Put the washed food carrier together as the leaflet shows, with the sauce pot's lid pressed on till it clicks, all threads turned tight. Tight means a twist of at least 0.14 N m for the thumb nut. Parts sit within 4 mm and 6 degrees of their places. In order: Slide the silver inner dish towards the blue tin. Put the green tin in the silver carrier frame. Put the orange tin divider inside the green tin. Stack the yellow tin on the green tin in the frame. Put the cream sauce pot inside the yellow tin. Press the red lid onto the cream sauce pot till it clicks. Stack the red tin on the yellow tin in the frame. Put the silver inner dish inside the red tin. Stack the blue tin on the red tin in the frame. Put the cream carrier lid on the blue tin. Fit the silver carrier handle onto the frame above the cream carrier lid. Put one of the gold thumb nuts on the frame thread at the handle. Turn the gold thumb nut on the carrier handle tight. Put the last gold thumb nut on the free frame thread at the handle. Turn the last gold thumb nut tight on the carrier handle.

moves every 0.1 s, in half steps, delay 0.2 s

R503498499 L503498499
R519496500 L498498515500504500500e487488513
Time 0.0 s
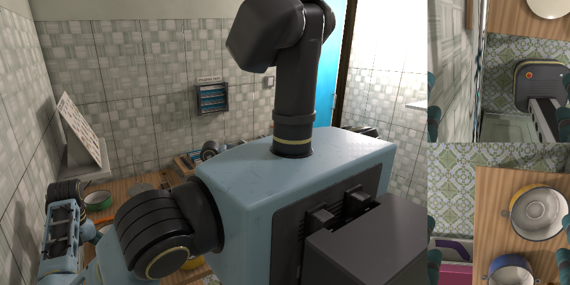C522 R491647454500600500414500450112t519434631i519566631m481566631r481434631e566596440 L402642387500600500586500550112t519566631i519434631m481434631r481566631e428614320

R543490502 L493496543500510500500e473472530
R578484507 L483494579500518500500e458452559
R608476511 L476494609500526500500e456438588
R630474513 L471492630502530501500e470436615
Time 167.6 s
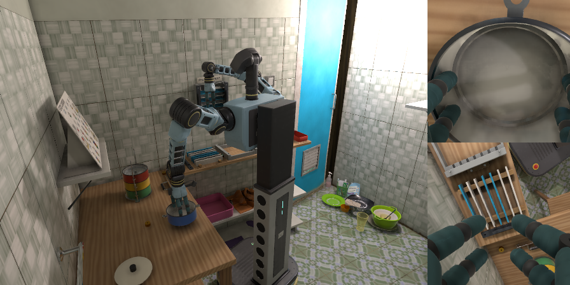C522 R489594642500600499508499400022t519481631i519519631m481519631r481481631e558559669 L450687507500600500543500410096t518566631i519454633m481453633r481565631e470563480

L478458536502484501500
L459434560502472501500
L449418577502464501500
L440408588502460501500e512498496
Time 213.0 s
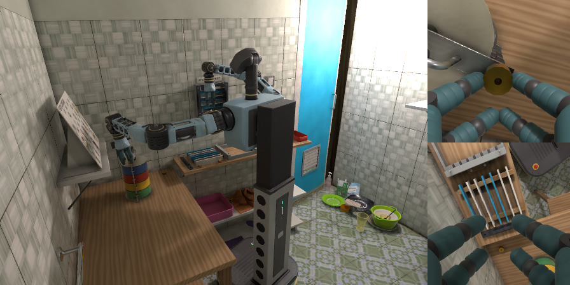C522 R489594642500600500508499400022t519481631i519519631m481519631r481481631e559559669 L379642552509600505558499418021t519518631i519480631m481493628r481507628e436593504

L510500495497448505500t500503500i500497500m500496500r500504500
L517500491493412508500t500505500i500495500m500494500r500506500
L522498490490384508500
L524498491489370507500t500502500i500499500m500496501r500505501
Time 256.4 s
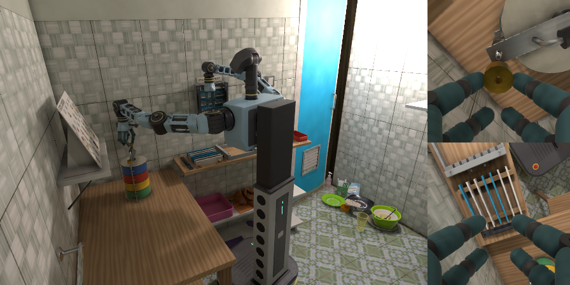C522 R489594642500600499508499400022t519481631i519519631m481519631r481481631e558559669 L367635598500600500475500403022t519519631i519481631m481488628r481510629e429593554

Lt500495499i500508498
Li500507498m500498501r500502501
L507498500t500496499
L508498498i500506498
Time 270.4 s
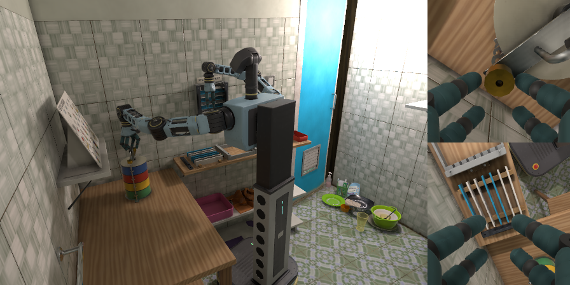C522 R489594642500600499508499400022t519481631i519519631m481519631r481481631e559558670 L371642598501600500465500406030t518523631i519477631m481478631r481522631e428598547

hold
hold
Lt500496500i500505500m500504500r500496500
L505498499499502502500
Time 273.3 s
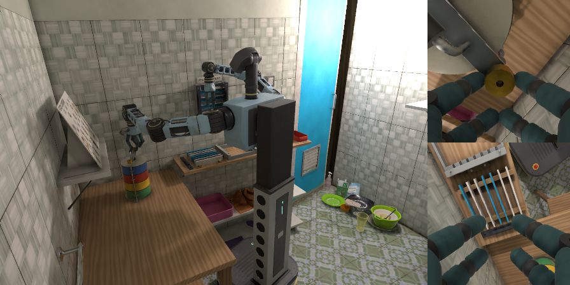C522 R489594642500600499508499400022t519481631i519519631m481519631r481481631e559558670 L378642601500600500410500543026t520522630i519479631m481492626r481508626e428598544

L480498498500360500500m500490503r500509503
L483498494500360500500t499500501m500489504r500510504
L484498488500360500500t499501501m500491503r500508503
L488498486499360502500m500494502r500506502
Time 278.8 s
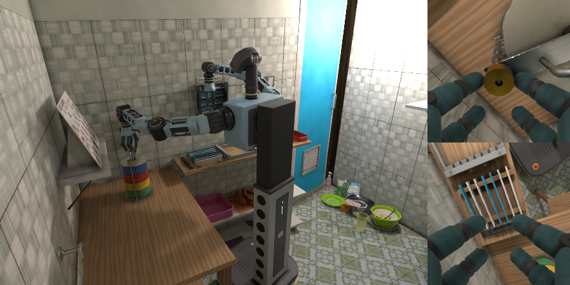C522 R489594642500600499508499400022t519481631i519519631m481519631r481481631e558558670 L371642598500600500474500403024t518520631i519480631m481481631r481519631e428599547

L512498512500592500500t500474487i500539476m500536477r500464478
L517498515500620500500t500474486i500540474m500531479r500469479
L521496515500634500500t500475488i500539476m500523485r500476485
L523496512500638500500t500476489i500537478m500522486r500478486
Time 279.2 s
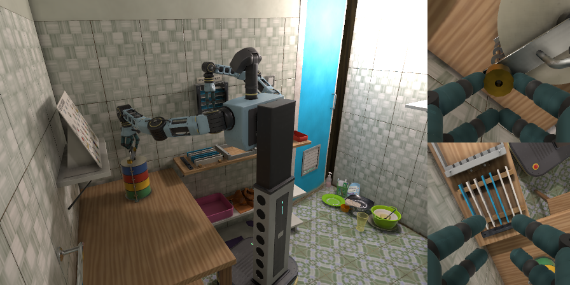C522 R489594642500600499508499400022t519481631i519519631m481519631r481481631e559558670 L371642599500600500453500412020t518518630i519482631m481495626r481505626e428599548

L525496508500640500500t500477490m500521487r500479487e500496493
L527496505500640500500i500536479m500520487r500480487e498494487
L528496500500640500500t500478491i500535481m500519489r500481489
L528496496500640500500t500479491i500533482m500518489r500482489
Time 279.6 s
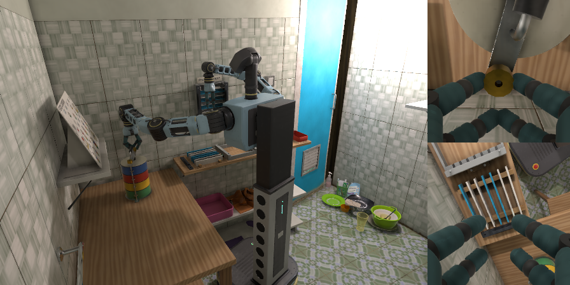C522 R489594642500600499508499400022t519481631i519519631m481519631r481481631e559558670 L374642601501600500405501468019t518518630i519482631m481495626r481505626e428599547

L526496492500632500500t500480491i500532483m500517490r500483490
L520496491500598500500t500480492i500530484m500516491r500484491
L513496494t500481493i500529486m500515492r500485492
Lm500514492r500486492
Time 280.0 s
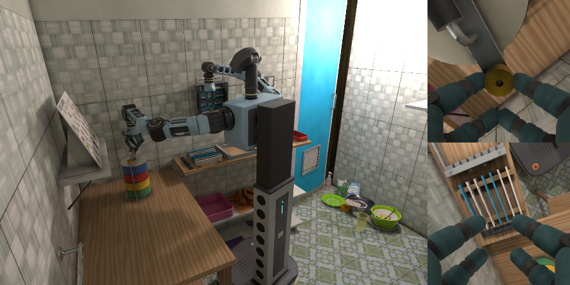C522 R489594642500600499508499400022t519481631i519519631m481519631r481481631e559558670 L378642601500600500413500550020t519518630i519482631m481495626r481505626e428598542

Lt500482493i500528487m500514493
Lt500483493i500526487m500512493r500487493
Lt500483494i500525488m500511494r500489494
L504496500500496500500t500491497i500513495m500506497r500494497
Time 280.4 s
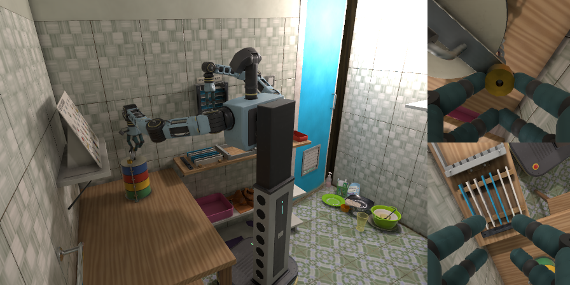C522 R489594642500600499508499400022t519481631i519519631m481519631r481481631e559558670 L379642600500600500422501563020t519519630i519483631m481495626r481506627e427599542

L504496500500492500500t500499500i500501500m500501500r500499500
L501496503500466500500t500502500i500498500m500498500r500502500
L494498506501428503500t500504500i500496500m500496500r500504500
L487498506501392503500
L484500504499370502500
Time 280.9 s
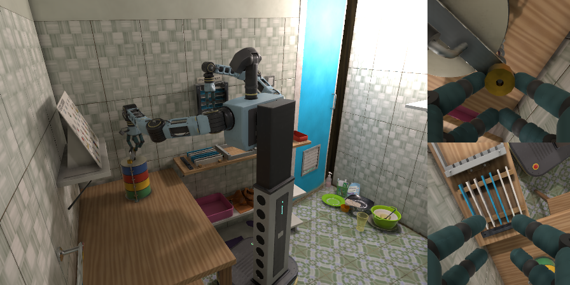C522 R489594642500600500508499400022t519481631i519519631m481519631r481481631e559558670 L378642600501600500417501555024t519521631i519481631m481493627r481508627e428599543

L481498500500362500500t500499500m500493502r500507502
L480498498500360500500t500499500i500499500m500490503r500509503
L483498494500360500500m500490503r500510503e504494521
L486498489499360502500t500501500m500492502r500508502e501492514
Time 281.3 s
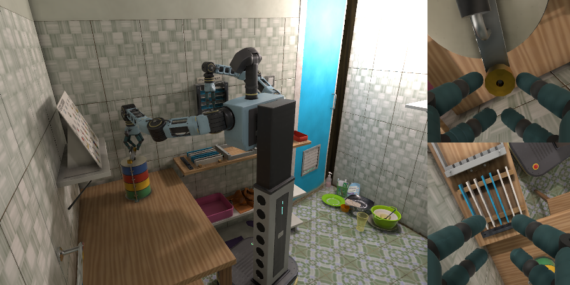C522 R489594642500600500508499400022t519481631i519519631m481519631r481481631e558558670 L375642601500600500401500489029t519523631i519478631m481488628r481512628e428599547

L486498485499360502500m500495502
L490496482499360502500m500496501r500504501
L494498483500382500500
L498498487500424500500
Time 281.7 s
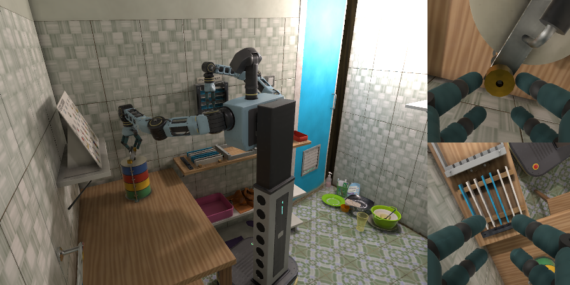C522 R489594642500600499508499400022t519481631i519519631m481519631r481481631e558559669 L372642599500600499436500423029t519523631i519477631m481479630r481521630e428598548

hold
hold
hold
hold
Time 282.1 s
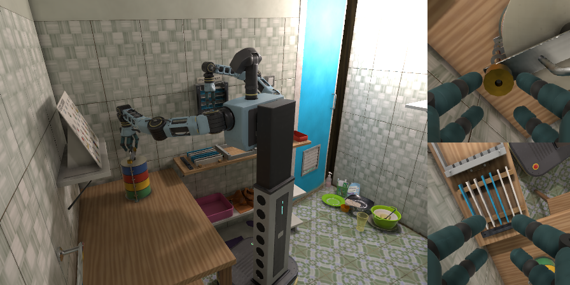C522 R489594642500600499508499400022t519481631i519519631m481519631r481481631e558559669 L371642598500600500474500404030t519523631i519477631m481477631r481523631e428598547

Lt500496500i500505500m500504500r500496500
hold
L504498500500506500500i500505500m500504500r500496500
L505498503500518500500i500500499m500504500r500496500
L508498507500554500500t500489496i500518493m500516494r500484494
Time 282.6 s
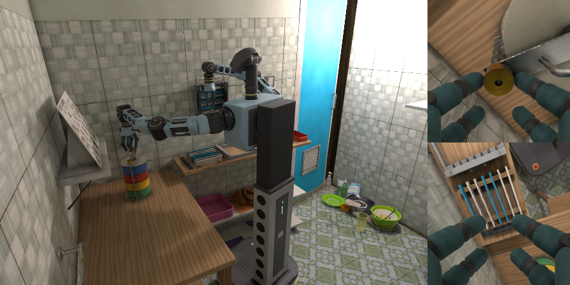C522 R489594642500600499508499400022t519481631i519519631m481519631r481481631e558559669 L371642598500600500474500403025t519520631i519480631m481480631r481520631e428598547

L512498512502592501500t500478490i500535481m500531483r500468483
L516498516502620501500t500470484i500545470m500539472r500461472
L521496515502634501500t500473485i500542471m500527480r500473480
L523496512499638502500t500473486i500541473m500525483r500475482
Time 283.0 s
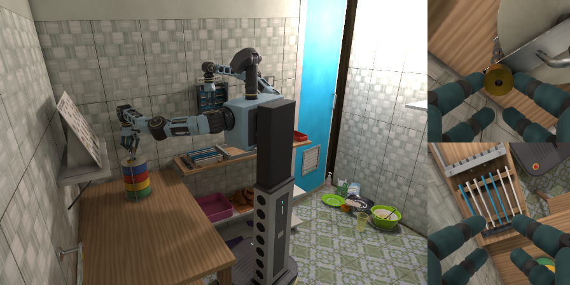C522 R489594642500600499508499400022t519481631i519519631m481519631r481481631e558559669 L372642599500600500445500416020t519518630i519482631m481495626r481505626e428598548

L525496508499640502500t500474487i500540475m500523484r500477484
L527496505499640502500t500475488i500539476m500523485r500477485e497498489
L528496500500640500500m500522486r500478486e498498485
L528496496500640500500t499476489i500538477e497494477
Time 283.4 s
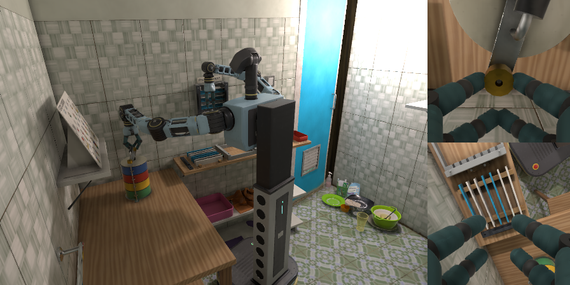C522 R489594642500600499508499400022t519481631i519519631m481519631r481481631e559559669 L374642601500600500405500467019t519518630i519482631m481495625r481505625e428599547

L526496492500632500500
L519496492500596500500i500537478m500521486r500479486
L512496496500556500500t500477489i500536479m500520487r500480487
L508496498t500477490i500536480m500520488r500480488
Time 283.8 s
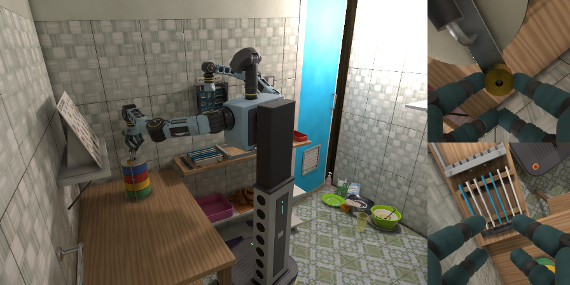C522 R489594642500600499508499400022t519481631i519519631m481519631r481481631e559559670 L378642601500600500413499549020t518518630i519482631m481495626r481505626e427598542

Li500535480m500519488r500481488
hold
Lt500478491i500535481m500518489
L504496500500496500500t500489496i500519493m500510495r500490495
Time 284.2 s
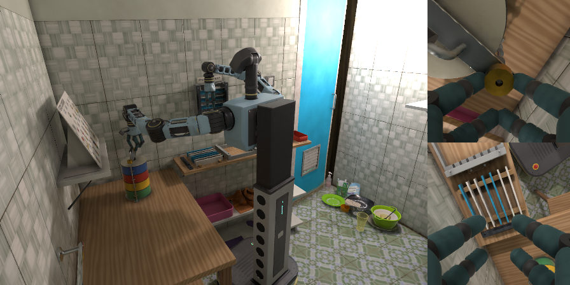C522 R489594642500600499508499400022t519481631i519519631m481519631r481481631e559559670 L379642600500600500422500563020t518518630i519482631m481495626r481505626e427598541

L504496500500490500500t500499500i500499500m500501500r500500501
L501496503500466500500t500502500i500498500m500498500r500502500
L494498506500428500500t500503500i500497500m500497500r500503500
L487498506500392500500
L482498503498370499500
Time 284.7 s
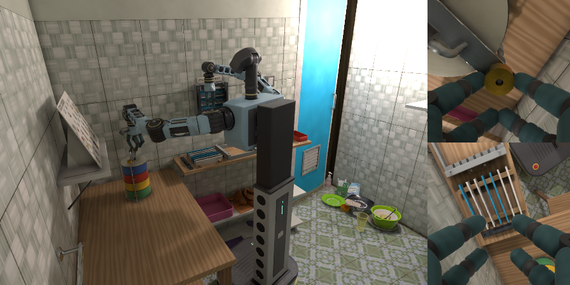C522 R489594642500600499508499400022t519481631i519519631m481519631r481481631e559559670 L378642600500600500416500555025t519521630i519480631m481493627r481507627e428598542

L481498500498362499500m500496501r500504501
L481498496500360500500i500499500m500491503r500510503
L484498492499360502500m500489503r500511503
L484498488499360502500t500501501i500499500m500490503r500510503
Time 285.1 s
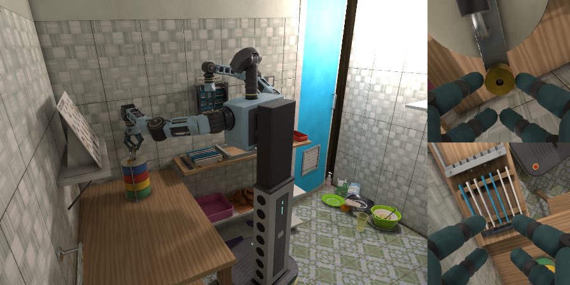C522 R489594642500600500508499400022t519481631i519519631m481519631r481481631e559559670 L376642601501600500400501499027t519522630i519479631m481491627r481509627e428598546

L488498486500360500500i500499500m500493502r500507502e499492509
L490498482500360500500e500496504
L494498483500382500500m500497501
L498498487500424500500
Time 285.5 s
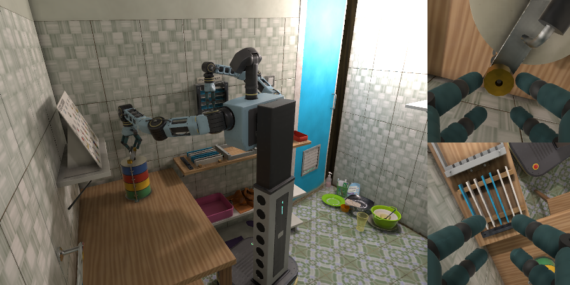C522 R489594642500600499508499400022t519481631i519519631m481519631r481481631e558559670 L372642600501600500436500423029t519523631i519477631m481479630r481521631e428598548

Lr500501500
hold
hold
hold
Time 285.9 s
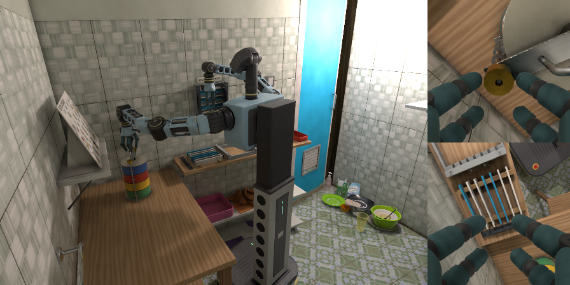C522 R489594642500600499508499400022t519481631i519519631m481519631r481481631e559558670 L371642598501600500474501403030t519523631i519477631m481477631r481522631e428598547

Lt500495500i500505500m500505500r500495500
L504498500499502502500
L504498500499506502500t500495500i500505500
L505498503500518500500t500495498i500508497m500508498r500493498
L508498507500554500500t500483493i500526488m500524489r500476489
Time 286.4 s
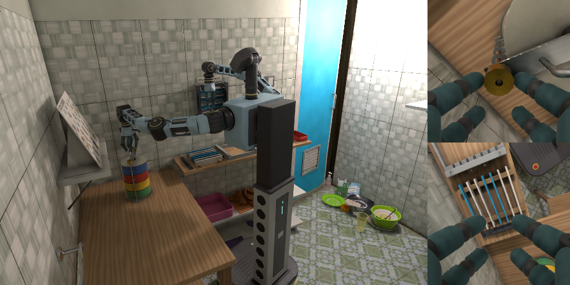C522 R489594642500600499508499400022t519481631i519519631m481519631r481481631e559559670 L371642598500600500474500403024t519520631i519480631m481480631r481520631e428598547

L511498513500592500500t500474486i500538477m500535478r500465478
L516498516500620500500t500476488i500536479m500527483r500472483
L521496515500634500500t500477490i500535481m500519489r500481489
L523496512500638500500t500479491i500533483m500517490r500483490
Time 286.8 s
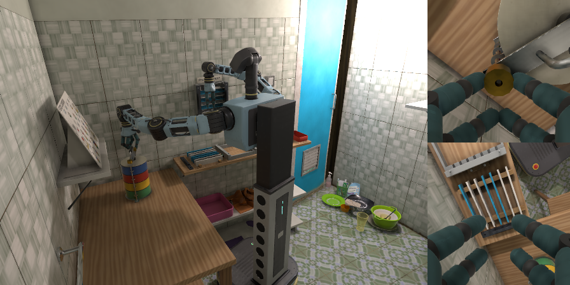C522 R489594642500600499508499400022t519481631i519519631m481519631r481481631e559559670 L371642599500600500453500412020t519518630i519482631m481495626r481505626e428598548

L525496508500640500500i500532483m500516491r500483491
L527496505500640500500t500480492i500530485m500515492r500485492e499498486
L528496500500640500500t500481493i500529486m500514493r500486493e497494482
L528496496500640500500t500482493i500528487m500513493r500487493
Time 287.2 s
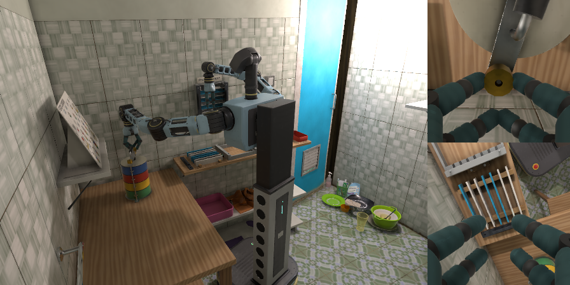C522 R489594642500600499508499400022t519481631i519519631m481519631r481481631e559559670 L374642601500600500403500477019t519518630i519482631m481495626r481505626e428599546

L526496492500632500500t500483493i500526488m500511494r500489494
L519496492500596500500t500484494i500524490m500509495r500491495
L513496494500556500500t500485495i500522491m500508496r500492496
Lt499486495i500521492m500507497r500493497
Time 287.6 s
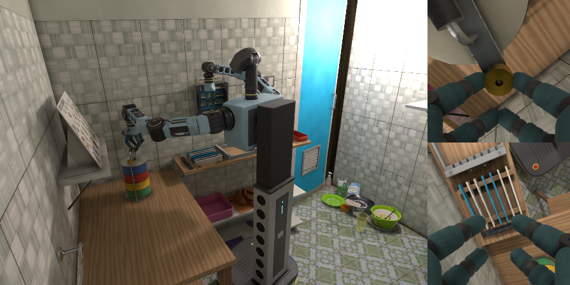C522 R489594642500600499508499400022t519481631i519519631m481519631r481481631e559559669 L378642601500600500413500549020t519518631i519482631m481495627r481506626e427598542

Lt499487495i500520492m500506497r500494497
Lt500487496i500519493m500505498r500495498
Lt500488496i500518493m500504498r500496498
L504496500500496500500t500494498i500509497m500502499r500498499
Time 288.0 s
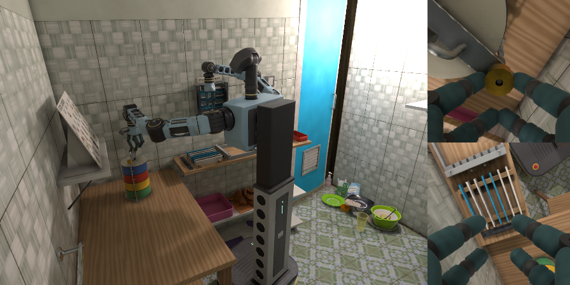C522 R489594642500600499508499400022t519481631i519519631m481519631r481481631e559559669 L379642600500600500422500563020t518518631i519482631m481494627r481506627e427598541

L502498501500490500500t499500500i500500499m500501500r500499500
L501498503500466500500t500502500i500498500m500498500r500502500
L494498506500426500500t500504500i500496500m500496500r500504500
L487498506500392500500i500496500m500496500r500504500
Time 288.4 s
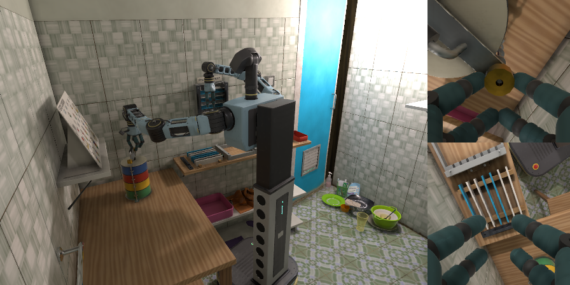C522 R489594642500600500508499400022t519481631i519519631m481519631r481481631e559559669 L378642600500600500419500558024t518520631i519480631m481493627r481507627e427598542

L482498503500370500500i500497500
L481498500502364501500i500499500m500493501r500506501
L481498496501360503500m500491502r500509502
L484498492499360502500m500490503r500509503
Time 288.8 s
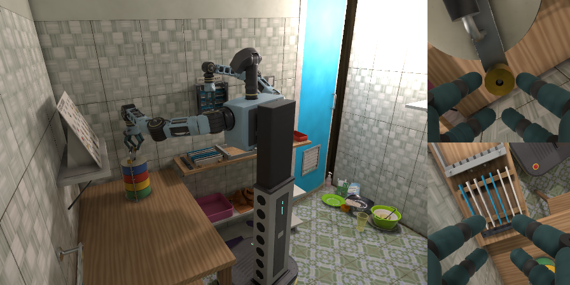C522 R489594642500600499508499400022t519481631i519519631m481519631r481481631e558559669 L376642601501600500400501499030t518523631i519477631m481488628r481512628e428599546

L486498489499360502500r500508503
L488498486500360500500m500495502e501496510
L490498482500360500500m500497501r500503501e501496503
L494498483500382500500r500502500e500496500
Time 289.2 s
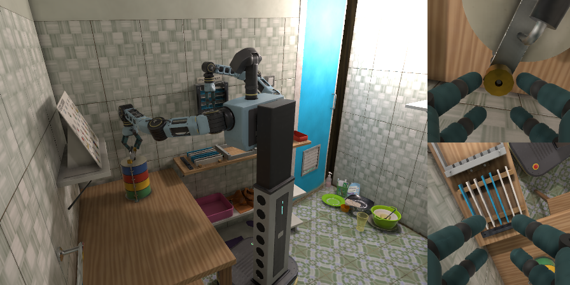C522 R489594642500600500508499400022t519481631i519519631m481519631r481481631e558559669 L372642600500600500429500429030t518523631i519477631m481479630r481521631e428599548

L498498487500424500500
L501498494r500501500
Lm500499500
hold
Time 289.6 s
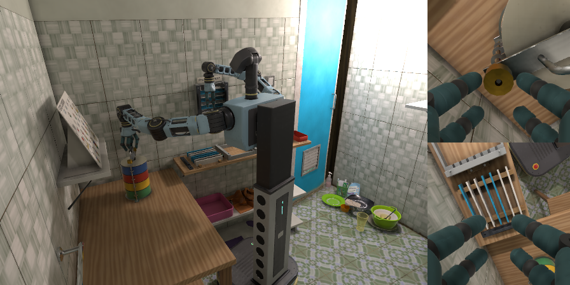C522 R489594642500600500508500400022t519481631i519519631m481519631r481481631e559558670 L371642598500600500472500404030t518523631i519477631m481478631r481522631e428598547

hold
Lt500495500i500505500m500504500r500496500
hold
L504498500500506500500t500495500i500505500m500504500r500496500
L505498503500518500500t500499500i500501500m500501500r500499500
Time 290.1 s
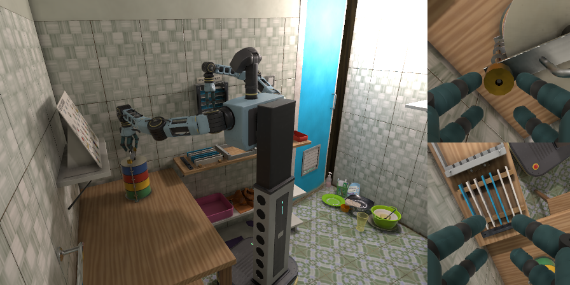C522 R489594642500600499508499400022t519481631i519519631m481519631r481481631e559558670 L371642598500600500474500403026t518521631i519479631m481479631r481521631e428598547

L508498507500554500500t500488495i500519492m500517493r500483493
L511498513500592500500t500477489i500535481m500532482r500468482
L516498516500620500500t500472485i500541473m500537476r500463476
L521496515502634501500t500475487i500539475m500524484r500476484
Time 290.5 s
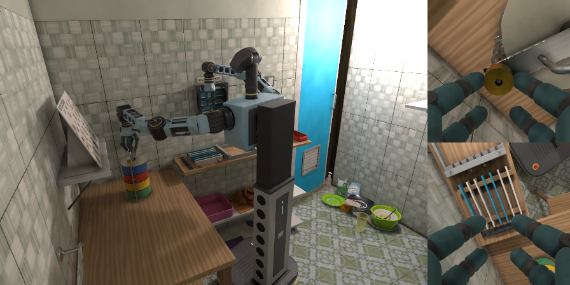C522 R489594642500600499508499400022t519481631i519519631m481519631r481481631e559558670 L371642598500600500460500409021t518518630i519481631m481488628r481512628e428598548

L523496512502638501500t500475488i500538477m500522487r500478487
L525496508502640501500t500476489i500536479m500520488r500480488
L527496505499640502500t500477490i500535481m500519489r500481489
L528496500500640500500t500478490i500534481m500518489r500482489e498496485
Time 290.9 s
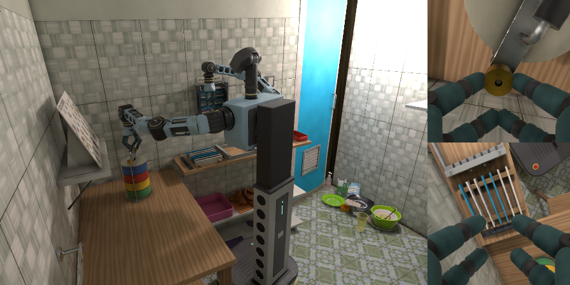C522 R489594642500600499508499400022t519481631i519519631m481519631r481481631e559558670 L374642601500600500409500458019t518517630i519482630m481495626r481505626e428599547

L528496496500640500500t500479491i500533483m500517490r500483490
L526496492500634500500t500480491i500531484m500516491r500485491
L519496492500598500500t500481492i500530485m500515492r500486492
Lm500514492
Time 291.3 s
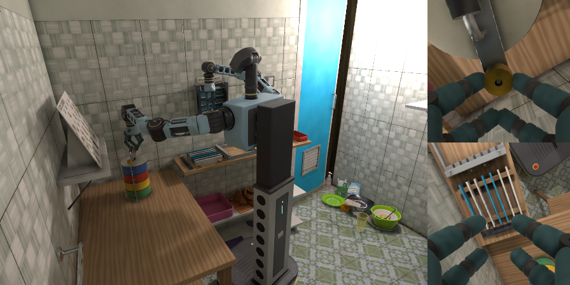C522 R489594642500600499508499400022t519481631i519519631m481519631r481481631e559558670 L377642601500600500403500524020t518518630i519482630m481495626r481505626e428599544

Li500529486m500514493r500487493
L505496499t500482493m500513493
hold
Li500528487r500488493
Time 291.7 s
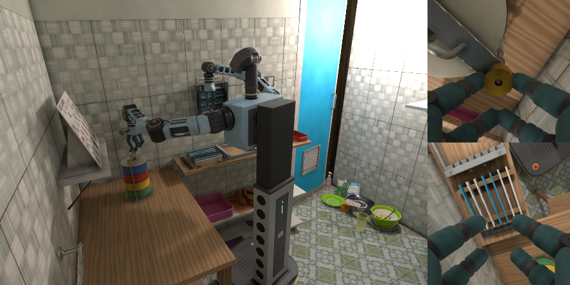C522 R489594642500600499508499400022t519481631i519519631m481519631r481481631e559558670 L379642600500600500422500562020t519518630i519482631m481494626r481505626e427599542

L504496500500498500500t500491497i500515495m500506497r500494497
L504496500500492500500t500499500i500499500m500501500r500499500
L501496503499466502500t500502500i500498500m500498500r500502500
L495496504499426502500t500504500i500496500m500496500r500504500
L488498504499392502500
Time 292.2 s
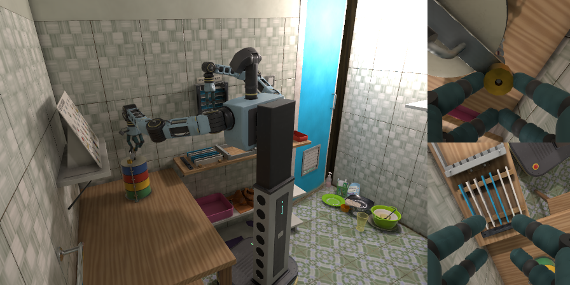C522 R489594642500600499508499400022t519481631i519519631m481519631r481481631e559558670 L379642600501600500421500561023t519519631i519480631m481493627r481506627e428599542

L484498504500372500500i500498500
L481498500500364500500i500500499
L481498496500360500500t500499500i500501500m500493502r500506502
L484498492499360502500t500499500i500500501m500491503r500509503e499490521
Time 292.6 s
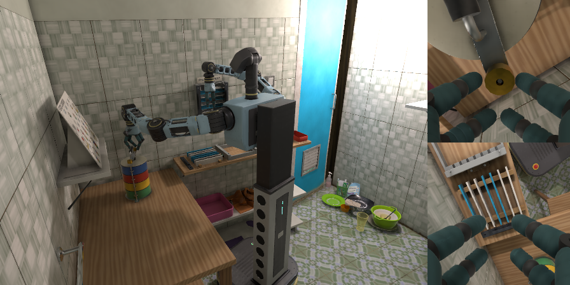C522 R489594642500600500508499400022t519481631i519519631m481519631r481481631e558558670 L376642601500600500400500499029t519523631i519477631m481490627r481510627e428599546

L486498489499360502500t500500501i500499500m500490503r500510503e499492518
L488498486499360502500m500492503r500508503
L490496482500360500500t500501500r500506502
L494498483500382500500m500497501
